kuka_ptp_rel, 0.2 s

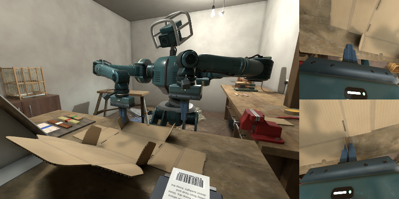R joints 96 29 -100 96 -86 83 -113, 466 -99 49, 0 -1 -100, -2 -100 1, 2. L joints 93 44 -84 100 -87 97 -124, 470 194 115, 0 1 -100, -1 -100 -1, 0. Torso joints 327. Base. Camera 971 302 298, -87 -44 -23, -45 89 -1

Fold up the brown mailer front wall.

R: PTP_REL {A1 0.07, A2 0.83, A3 0.12, A4 2.59, A5 -0.02, A6 -0.01, A7 1.48}
R: GRIP(0.3)
L: PTP_REL {A1 -0.47, A2 -0.01, A3 -0.19, A4 0.18, A5 -0.43, A6 -0.45, A7 0.13}
